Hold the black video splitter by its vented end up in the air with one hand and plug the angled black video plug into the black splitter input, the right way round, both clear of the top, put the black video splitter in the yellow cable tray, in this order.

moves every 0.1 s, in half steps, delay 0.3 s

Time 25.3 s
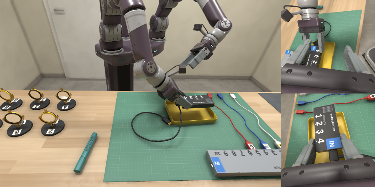C536 R552601371575565508511500401060e489508405 L553573397433558454483549586080e562503474

R496534504500500500500
R498524502
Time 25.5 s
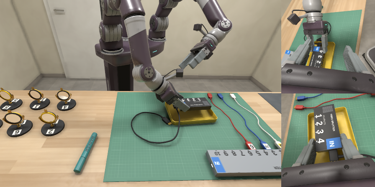C536 R551607372576565508512499401060e490510404 L553573397433558454483549586080e562503474

R498510502
R500502504500500500510
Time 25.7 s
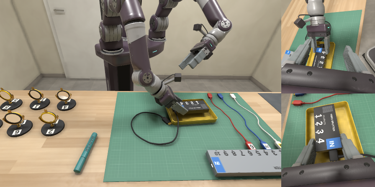C536 R550611373575565508512499401060e490514402 L553573397433558454483549586080e562503474

R500500504500500500508
hold
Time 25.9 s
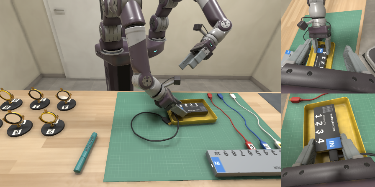C536 R550614373575565509512499401060e491516401 L553573397433558454483549586080e562503474

hold
hold
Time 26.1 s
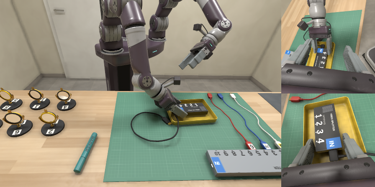C536 R550614373575565509512499401070e491516401 L553573397433558454483549586080e562503474

hold
R496468502
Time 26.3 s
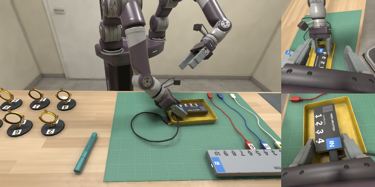C536 R550614373575565509512499401068e491516401 L553573397433558454483549586080e562503474

R492436502
R482420501
R472422499
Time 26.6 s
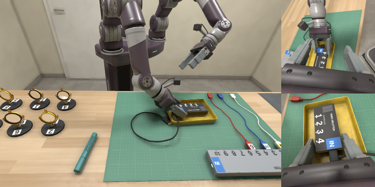C536 R550613373575565509512499401068e491516401 L553573397433558454483549586080e562503474

R468426497
R470438499502498500500
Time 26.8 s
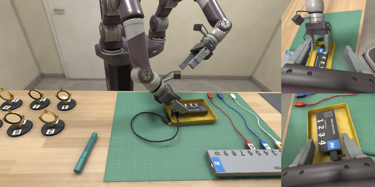C536 R549606373575565508512499401068e489512403 L553573397433558454483549586080e562503474

R482462501
R492484500
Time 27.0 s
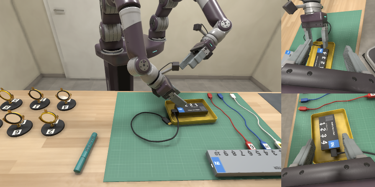C536 R546597372576565508512499401068e486506406 L553573397433558454483549586080e562503474

hold
hold
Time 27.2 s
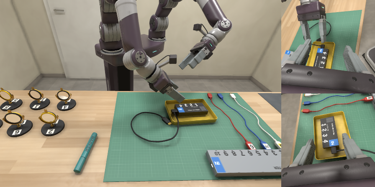C536 R543592372576565509512499401068e483501408 L553573397433558454483549586080e562503474

hold
hold
